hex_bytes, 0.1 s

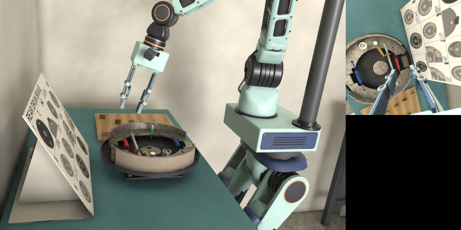R -95 311 1009, -28 96 -7, -93 -29 -24, 40. Base. Camera 514, 3 32 95, 100 -9 0

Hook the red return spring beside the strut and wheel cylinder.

80B8057F9800800800B54800800800
